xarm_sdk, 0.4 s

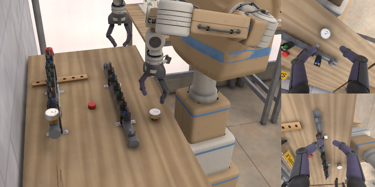R 291 -270 181, 0 0 -100, -97 25 1, 24, tips 0 -21 146, 0 20 147. L 279 93 129, 0 0 -100, -48 88 0, 64, tips 0 40 146, 0 -40 147. Base. Camera 695 1043 840, -30 -77 -56, -94 35 1
right.set_servo_cartesian([290.8, -269.6, 181.4, 179.7, 0.1, -104.2])
right.set_gripper_position(164)
right.move_thumb(0.0, -20.7, 146.0)
right.move_index(0.0, 20.2, 146.6)
left.set_servo_cartesian([278.5, 93.0, 129.0, 180.0, -0.3, -151.4])
left.set_gripper_position(432)
left.move_thumb(0.0, 40.3, 146.1)
left.move_index(0.0, -40.5, 146.5)
base.move(0.0, 0.0, 0.0)

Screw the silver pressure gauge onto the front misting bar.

right.set_servo_cartesian([290.6, -269.7, 181.4, 179.7, 0.1, -104.2])
right.move_thumb(0.0, -21.3, 146.3)
right.move_index(0.0, 19.9, 146.9)
left.set_servo_cartesian([264.8, 75.1, 78.6, 180.1, 0.1, -127.5])
left.set_gripper_position(434)
left.move_thumb(0.0, 40.4, 145.5)
left.move_index(0.0, -39.8, 146.6)
base.move(0.0, 0.1, 0.0)
